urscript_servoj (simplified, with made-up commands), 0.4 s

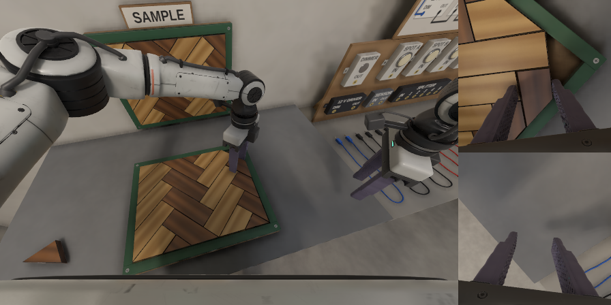R joints 84 80 -84 125 -90 91 -15, 349 -345 103, 0 0 -100, 86 -50 0, 54. L joints 97 -1 -113 70 109 -75 126, 465 -29 42, -8 5 -100, 86 -50 -9, 54. Torso joints 386. Base. Head 0 52. Camera 145 0 498, 62 0 -78, 0 -100 0
right: servoj([1.4730, 1.3953, -1.4604, 2.1838, -1.5758, 1.5939, -0.2552])
right: rq_move(147)
left: servoj([1.7006, -0.0248, -1.9759, 1.2203, 1.9047, -1.3146, 2.2019])
left: rq_move(147)
set_torso([0.386])
set_base([0.000, 0.000, 0.0000])
set_head([0.0006, 0.9000])

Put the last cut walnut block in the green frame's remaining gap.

right: servoj([1.4737, 1.3937, -1.4601, 2.1849, -1.5760, 1.5951, -0.2526])
left: servoj([1.8145, 0.1436, -1.9737, 1.5213, 1.8507, -1.2330, 2.3524])
left: rq_move(137)
set_base([0.000, 0.000, 0.0004])
set_head([-0.0009, 0.8991])
